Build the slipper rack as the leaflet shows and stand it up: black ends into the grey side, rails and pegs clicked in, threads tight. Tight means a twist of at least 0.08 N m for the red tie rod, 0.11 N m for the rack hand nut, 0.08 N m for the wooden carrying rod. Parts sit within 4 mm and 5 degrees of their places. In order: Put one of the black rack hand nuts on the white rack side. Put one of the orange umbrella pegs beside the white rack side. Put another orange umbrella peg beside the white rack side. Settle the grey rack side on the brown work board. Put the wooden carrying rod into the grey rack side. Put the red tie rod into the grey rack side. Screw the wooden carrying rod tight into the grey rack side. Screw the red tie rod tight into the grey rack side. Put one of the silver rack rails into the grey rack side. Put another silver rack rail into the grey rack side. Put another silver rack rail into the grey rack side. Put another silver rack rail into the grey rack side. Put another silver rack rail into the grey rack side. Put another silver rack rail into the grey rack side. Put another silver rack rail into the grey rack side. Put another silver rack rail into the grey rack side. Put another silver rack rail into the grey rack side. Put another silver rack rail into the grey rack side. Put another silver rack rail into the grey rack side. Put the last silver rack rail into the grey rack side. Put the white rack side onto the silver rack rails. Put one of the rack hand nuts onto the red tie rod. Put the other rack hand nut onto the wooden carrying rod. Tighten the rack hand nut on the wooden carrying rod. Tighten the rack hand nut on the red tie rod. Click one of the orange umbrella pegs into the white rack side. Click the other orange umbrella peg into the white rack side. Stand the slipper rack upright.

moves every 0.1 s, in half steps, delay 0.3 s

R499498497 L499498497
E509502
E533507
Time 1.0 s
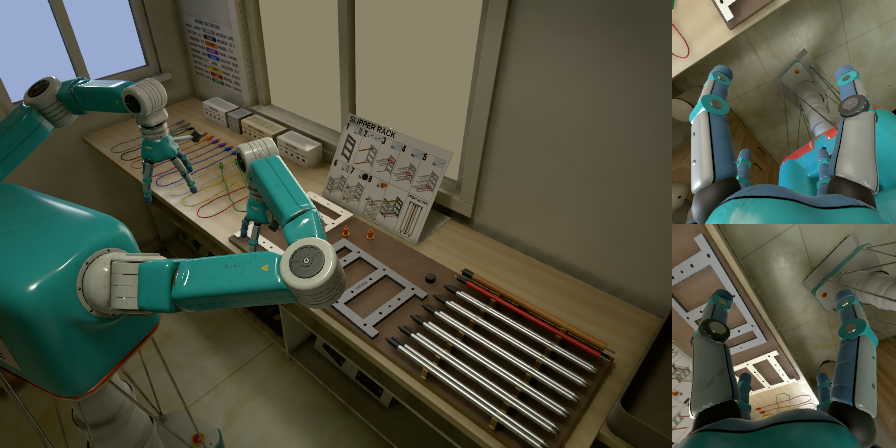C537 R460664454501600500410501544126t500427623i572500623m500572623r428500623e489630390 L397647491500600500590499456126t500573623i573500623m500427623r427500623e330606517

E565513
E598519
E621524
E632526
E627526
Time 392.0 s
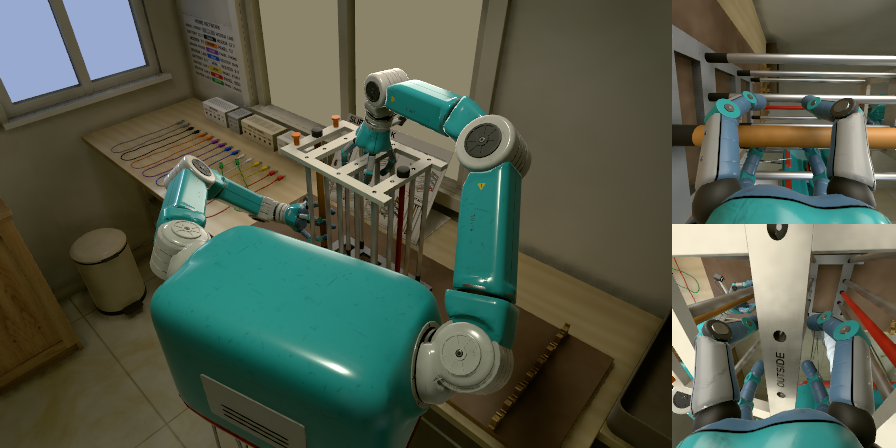C537 R514638485482596519496519402065t500461623i540500623m500539623r461500623e561590414 L491699515592500462527429565052t500533623i533500623m500467623r466500623e407649495

Rt500512500i488500500m500488500r513500500 Lt500495500i494500500m500506500
Rt500512500i488500500m500488500r513500500 Lt500495500i494500500m500506500r505500500
Ri488500500m500488500 Lt500495500i494500500m500506500r505500500
Rt500507497i489500495m500489495r512500495 Lt500495500i494500500m500506500r505500500
Rt500514491i479500487m500479487r522500486 Lt500495500i494500500m500506500r505500500
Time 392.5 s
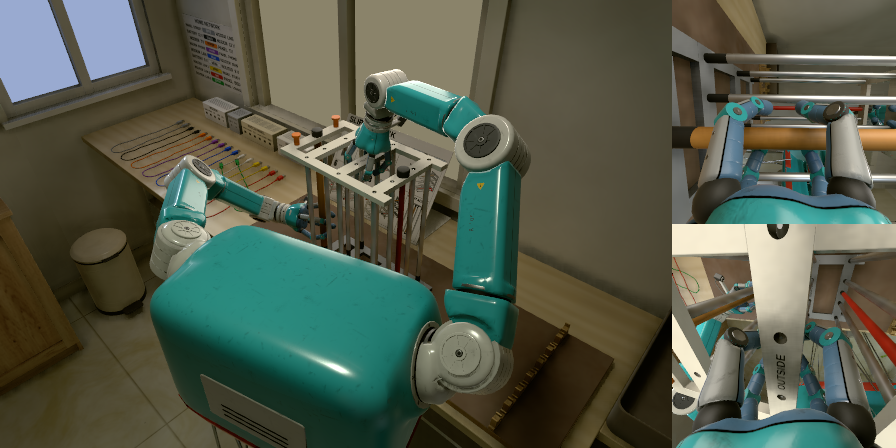C537 R514638486482596519496519402028t500480623i522500623m500522623r479500624e560590414 L491699515592500462527429565036t500525623i525500623m500475623r473500623e408649495

Rt500522484i471500476m500471476r531500475 Lt500495500i494500500m500506500r505500500
Rt500521484i474500478m500474478r526500477 Lt500495500i494500500m500506500r505500500
R500494494t500518488i478500483m500475480r523500481 Lt500495500i494500499m500506499r505500500
Rr522500483 Lt500495500i494500499m500506499r505500500
Lt500495500i494500500m500506500r505500500
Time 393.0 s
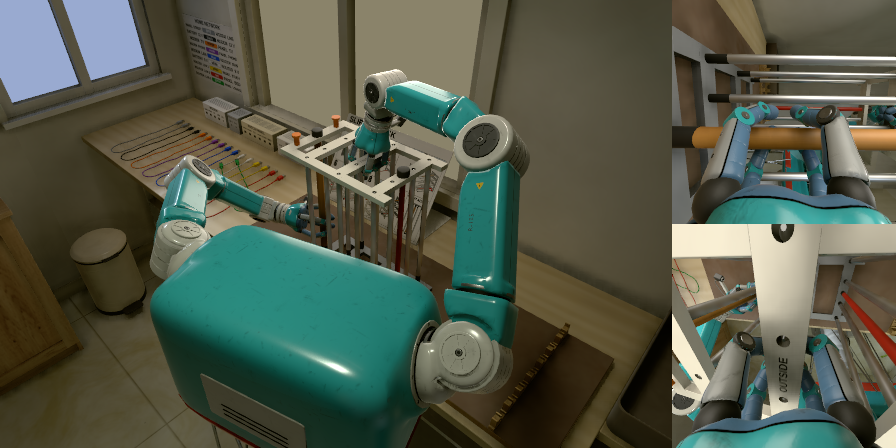C537 R514638486482596519496518402001t500492618i505500616m500507617r496500617e560591414 L491699515592500462527429566021t500518623i517500624m500483624r480500623e408649495

Rr522500482 L499496496t500498500i496500500m500504500r505500500
Rt500517488i478500482m500475479r523500481 Lt500500499r505500500
Lr505500500
Lt500493497i491500496m500509496r508500496
Rr523501481 Lt500488495i485500491m500515491r513500492
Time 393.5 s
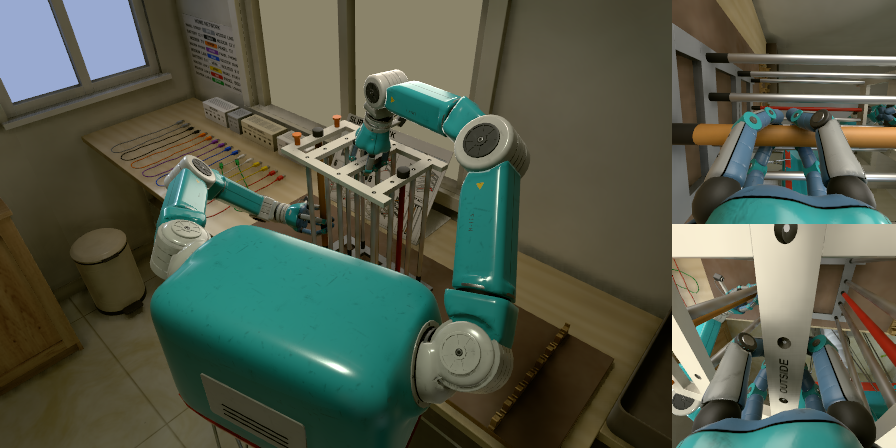C537 R514638486482597519496518402001t500492619i505500617m500506618r496500617e560591414 L491699515593500462527429566009t500513624i510500624m500490624r486500623e408649495

R500492494i477501482r523501481 L499494496t500487494i483500489m500517489r514500490
R500486494i477501482r523501481 L499488496i486500491m500515491r511500493
R500476494i477501482m500474479r523501482 L499480498t500492496m500515491
R500466494i477501481r523501481 L499470498t500491495i484500490m500517489r511500493
R502456493504500501500t500518488i477501481m500474478r523501481 L497464499503500501500t500490494i483500488m500519487r513500491
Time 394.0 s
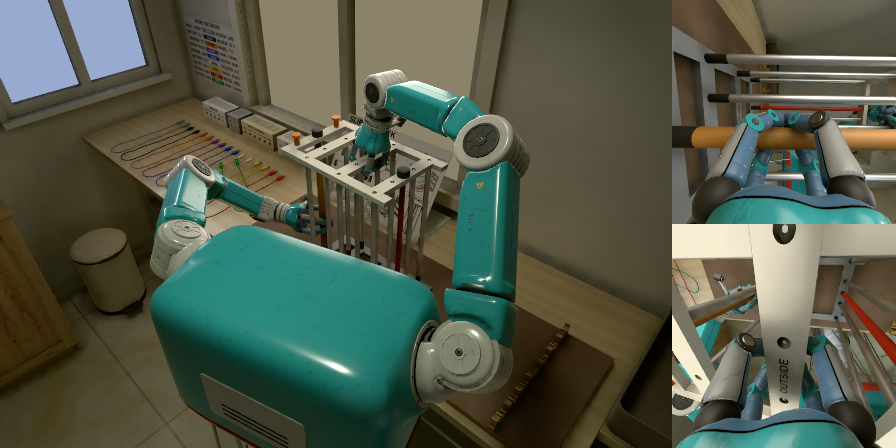C537 R514638486482597519496518402001t500492619i505500617m500506618r496500617e560591414 L491699515592500462527430566000t500508621i506500622m500494622r493500620e408648495

R506454487508500504500i477501480r523501480 L494456500506500506500t500491495i484500490m500517489r512499493
R514446480509500508500t500518487i477501480m500473477r523501480 L491446505511500509500i484500489m500518488r512499492
R519450476511502509500i476501480r524501480 L490442508515500512500t500490494i482500488m500519487r513499491
R523460473514502510500i476501480r524501480 L488442508516500516500t500489493i481500487m500520486r515499490e484434491
R524466471515500514500i476502480r524502480 L484440510518500517500t500488493m500521486r515499490e485428486
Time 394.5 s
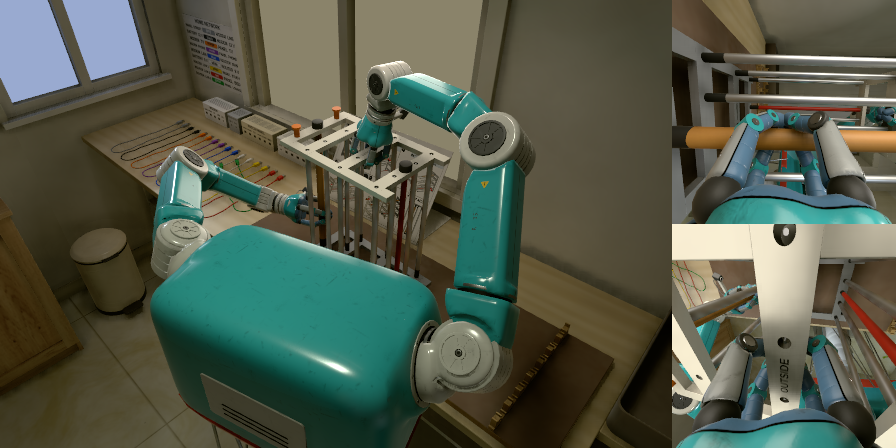C537 R515632485479595521496521402001t500493619i505500617m500507618r496500617e562589412 L490690516592504462529428564000t500507621i506500622m500494622r493500620e404642495

R528468469516500516500i476502480r524502481 L486436509519500519500t500489493m500520486r514499491
R529472467518502515500i476502480r524502481 L487432511522500520500r514498491
R530476464518502515500i476502481r523502481 L487430511524500521500r514498492
R530484464518500517500i476502481r523502481 L486428509525500523500i482500488m500519487r514498492
R532492464521500518500t500518487i476502481r523502481 L487430506525500523500t500490494r514498492e483446474
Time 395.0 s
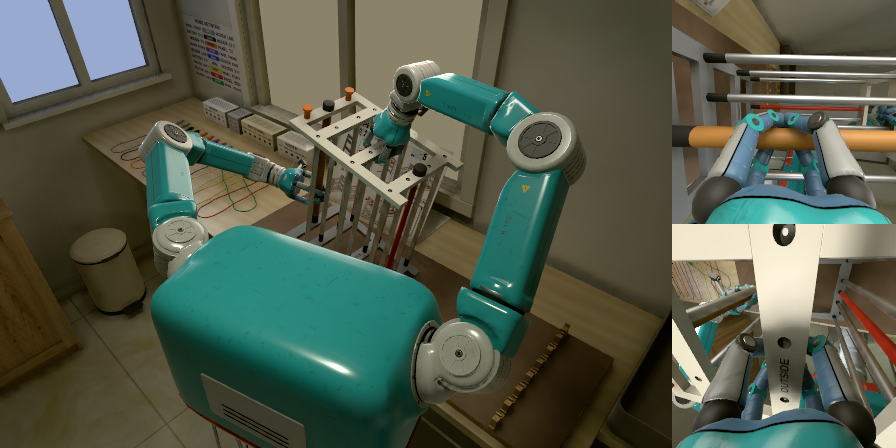C537 R521626479467588534492533406001t500493619i505500617m500507618r496500618e576585402 L488674518590524464540425552000t500507621i505500621m500494622r494500620e400624491

R532502464522502520500i477502481r523502482 L491432505527500524500r513498491e483454474
R530512464522502520500t500517488i477502481m500474478r522502482 L493434504527500524500r513498491e489454474
R530524464522500520500i477502481r522503482 L494438502528500526500i483500489m500518488r513497492e494458477
R529532467522500520500i477503481r522503482 L497442499528500526500r512497492e500458477
R527544468522500520500i477503481r522503482 L501448497530498526500i484500489r512497492e503460478
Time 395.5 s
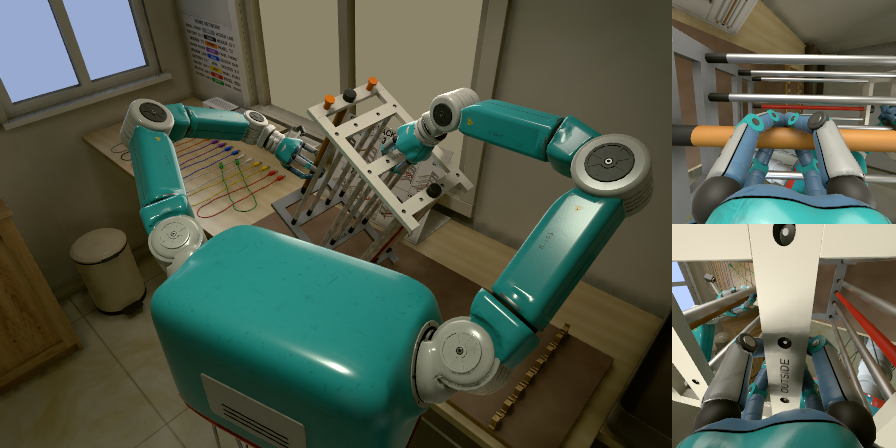C537 R528627471452572550484549414001t500493619i505500617m500507618r496500618e594587388 L487657519582550472557425534000t500507621i505500622m500494622r494500620e395608485

R524552471522500520500i478503482r521503483 L502454495530500526500t500491495r512497493e510460480
R520562472520502521500i477503482r522503483 L505460490528500526500i484500490r512497493e514462480
R519568475519502519500i477503482r522503483 L508468487527500524500m499518489r512496493e518466483
R515574476519500519500i477503482r522503483 L510474486527500524500m499517489r511496493e521464482
R509578478519500519500t500516489i477503482r521503483 L512480485527500523500i485500490r511496493e524464483
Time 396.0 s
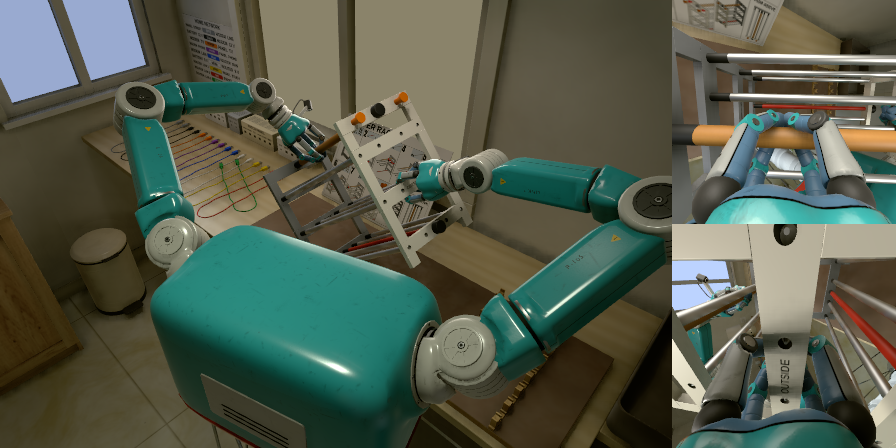C537 R534639466440549563473562426001t500493619i505500617m500507618r496500618e608597376 L488646518567574488575435516000t500507622i505500622m500494622r493500620e396597479

R508586480518500517500i478503482r521503483 L515486482527500523500t500492495i486500491m499516490r510496494e525470487
R507584485518500517500i478503482r521503483e527582529 L515490482526500521500m499516490r509496494e526476489
R504582486516500516500i478503482r521503483e526598527 L514494480524502519500t500492496i487500492r509496495e528478490
R504580486514500516500i478503483r521504484e518592528 L516496480522502520500m499515491r509495495e534476488
R500576487513500514500t500515490i478504483m500474479r521504484e510586524 L516498480521500518500m499516490r509495494
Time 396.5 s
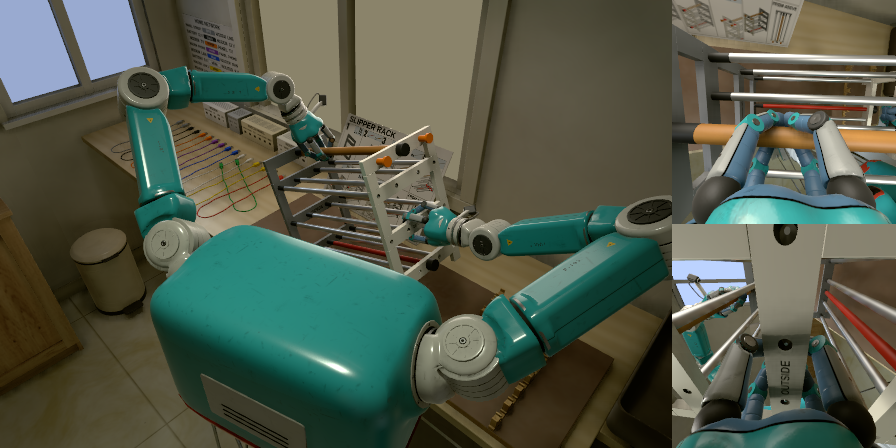C537 R537660462433524570461569439000t500493619i505500618m500507618r496500618e612606378 L492644513548587508587451503001t500507622i505500622m500493622r493500621e402588475

R499572490513500513500i479504483m501475480r522500482e504582524 L514502480518500515500i487499492m499515491r509495495
R497566492510500511500i479504483e500576523 L513502483515500514500t500493496i488499492m499513492r508495495e530486494
R497556492508500510500i479504484e496566518 L512500485515500512500t500494496i489499493m499512493r507495496e525492498
R497542492504500505500t500514491i480505485m501476481r520500484e496542512 L507502489t500495497i489499494r506495497
R497528491i481505486m501477482r520500485 L502500495505502502500i490499494m499512493r506495496
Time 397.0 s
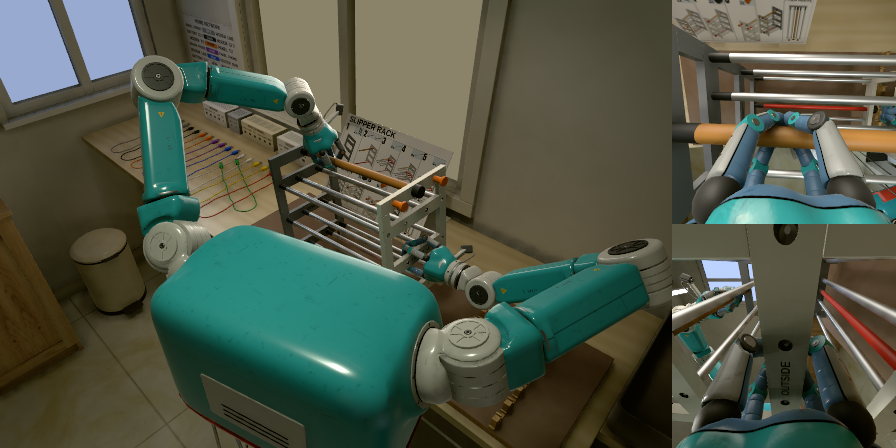C537 R538680462431504573451571450000t500493620i505500618m500507618r496500618e617631386 L496648508533591523594467496001t500508622i506500622m500493622r493500621e412582471

R497520491t500513491i481505486m501477482 L497500499t500493496i488499492m499515491r508495495
R497520492t500513492i482505487m501478483r519500486 L496498499i487499492m499515491r509495495
R499520492t500512492i482506487m501478484r518500487 L497498499i487499492m499516490r509495495
R499518490i483506488m501479485 L497498499t500492495i486499491m499517489r510495494
R497516492t500512493i483506488m501479485 L496500499i486499491m499516489r510495494
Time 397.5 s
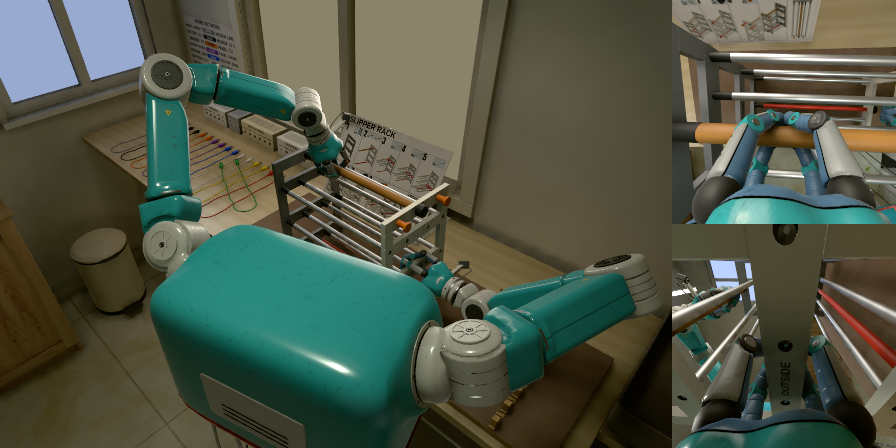C537 R538689462431499573448571452000t500493620i505500618m500507619r496500618e616641389 L498652507529592528596471494001t500508622i506500622m500493622r492500621e416581472

R496512493t500511493i484506489m501480485r517500488 L494500502i486499491m499516490r510494494
Rt500511494i485506490m501480486r516500489 L492498503t500491495i484499489m499518488r511494493
R498502494t500510494i485507490m501481487r515500490 L494496500t500490494i482498488m499519487r513494492
Rt500511493i487500491m500484490 Lt500489494i481498487m499520487r514494492
Rt500510493i487500492m500485491r514500491 Li481498487m499520487r514494492
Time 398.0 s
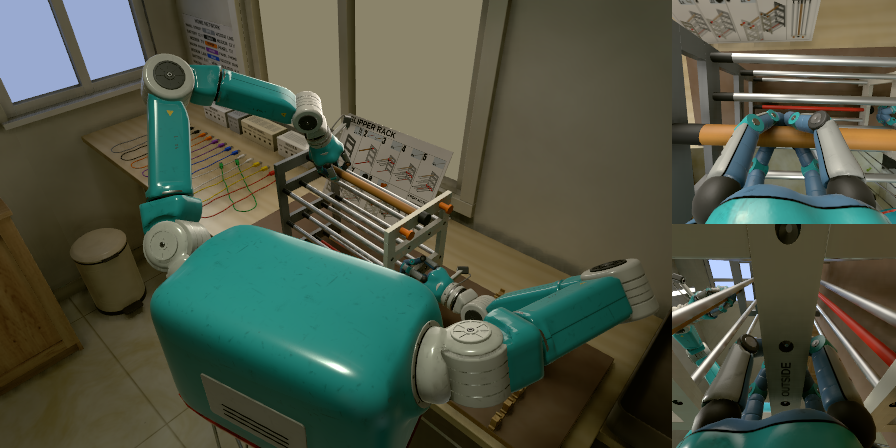C537 R538692462431499573448571452001t500493620i505500618m500507619r496500619e615644390 L498654507529591528596471493001t500508622i506500622m500494622r493500620e417581472

R498504494t500508496i491500495m500489494r510500494 L496498499t500491495i485499490m499516490r510498494
Rt500503499i497500499m500496498r504500498 Lt500497498i495499497m500506497r503498498
Rt500499500i501500500m500500499r499500500 Lt500501500i501500500m500499500r499500500
Rt500498500i502500500m500502500r498500500 Lt500502500i502500500m500498500r498500500
Rt500497499i503500499m500502499r497500499 L496498499t500503500i503500500m500497500r497500500
Rt500497499i504500499m500503499r496500499 Lt500504499i504500499m500496499r496500499
Rt500485501i515500503m500514502r483500502 Lt500513500i514500500m500486500r486500501
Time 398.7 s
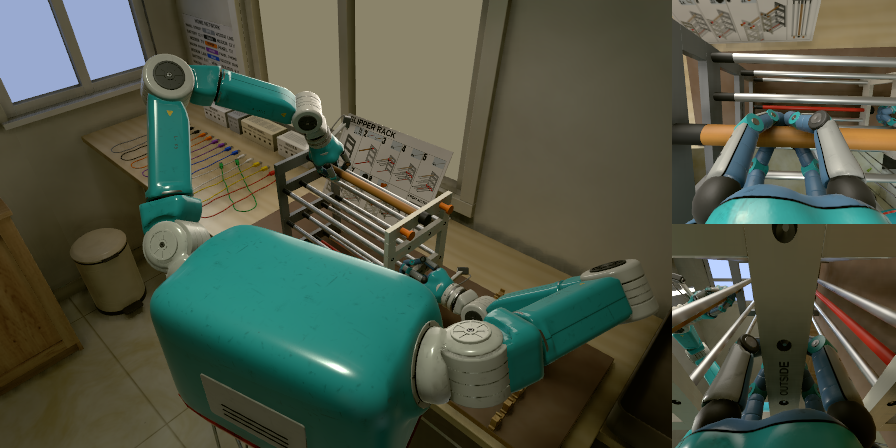C537 R538693462431500573448571452004t500491622i506500619m500508620r494500620e615644390 L498654507529591528596471493003t500509622i507500622m500493623r492500621e417581472

Rt500474501i525500504m500524503r470500503 Lt500524500i522500501m500478500r477500502
Rt500468500i528500504m500527503r466500503 Lt500521501i523500502m500478501r478500503
Rt500481501m500521502r478500502 Lt500513501i517500501m500484501
Rt500493501i513500501r490500501
Lm500496500
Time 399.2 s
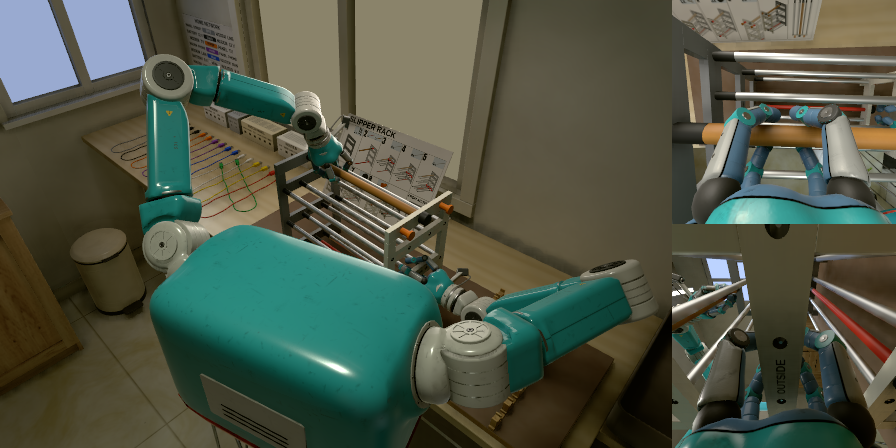C537 R538693461431500573448570451029t500477622i518500621m500519621r480500621e615645390 L498654507529591528596472493027t500522622i518500622m500482622r481500621e417581472

L499496498
R504498492 L496490495
R511498483 L494480494
R521496476 L490468491
R526496470 L487460487
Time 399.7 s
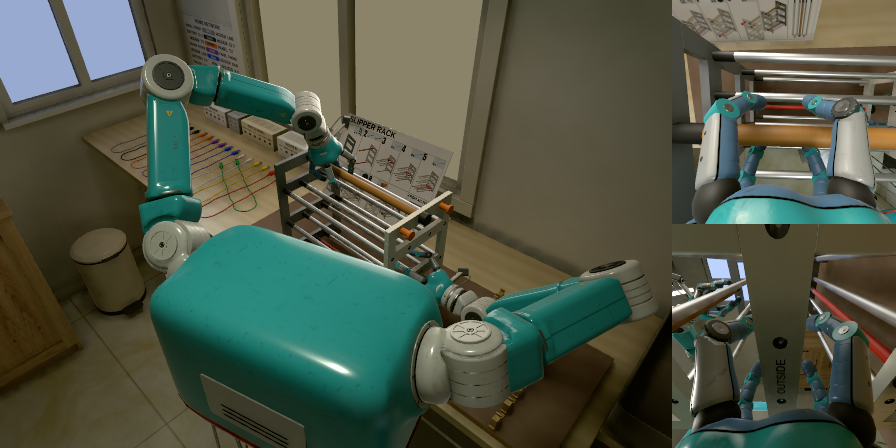C537 R538693461431500573448570451067t500459623i540500623m500540623r459500623e615645390 L498654507529591528596472493056t500535623i534500623m500466623r466500623e417581473

R532496464 L484454484
R538498457e514484466 L483446482
R546498448 L480434479
R552496442 L478426478
R546496448 L480436479e471500489
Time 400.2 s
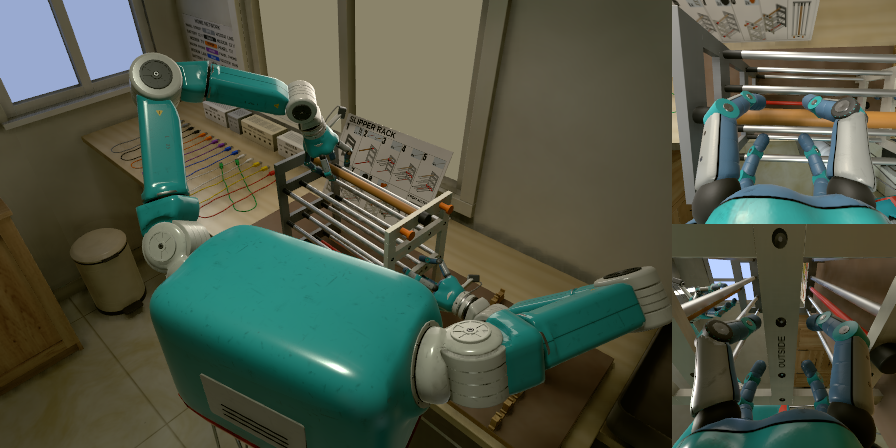C537 R544693455431500573448570451067t500459623i540500623m500540623r459500623e619643383 L495646505529591528596471493056t500535623i535500623m500466623r466500623e412579470

R532498464500498500500 L484454484
R516498484 L490476495
L497490499
R499498498
hold
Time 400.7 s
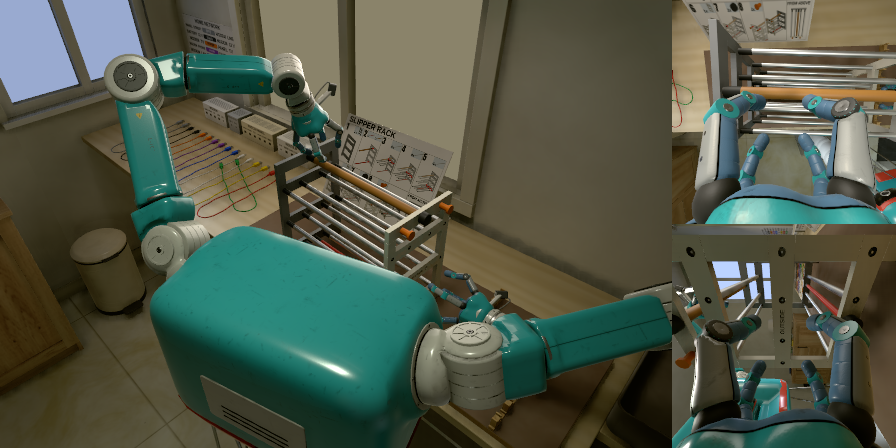C537 R556693442431500573448570451067t500459623i540500623m500540623r459500623e622637370 L490630499529591528596472493056t500535623i535500623m500466623r466500623e404578466

hold
hold
hold
hold
hold
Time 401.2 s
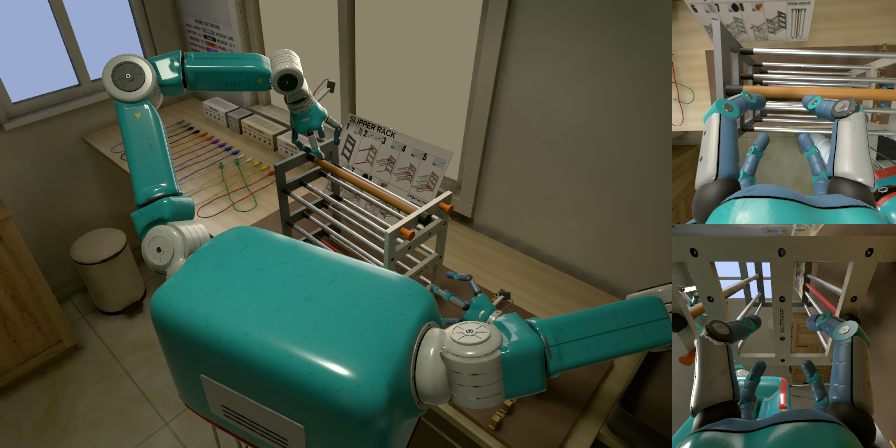C537 R557693441431500572448570451067t500459623i540500623m500540623r459500623e623637370 L490629499529591528596472493056t500535623i535500623m500466623r466500623e404578465

hold
hold
hold
hold
hold
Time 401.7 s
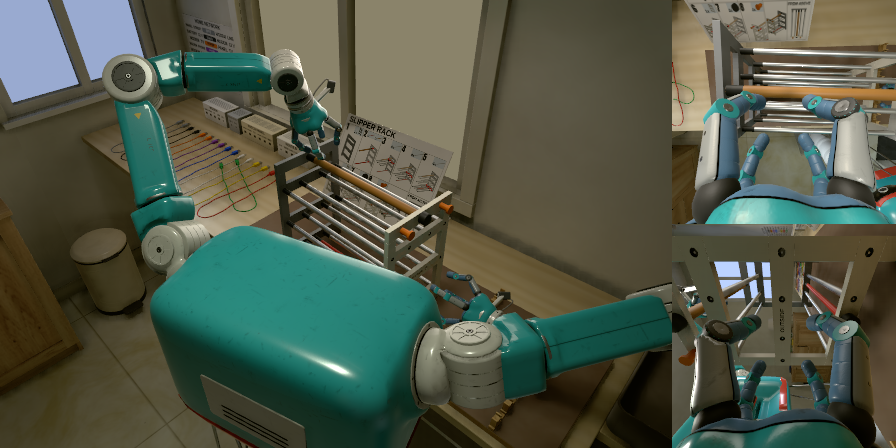C537 R557693441431500572448570451067t500459623i540500623m500540623r459500623e623637370 L490629499529591528596472493056t500535623i535500623m500466623r466500623e404578465

done
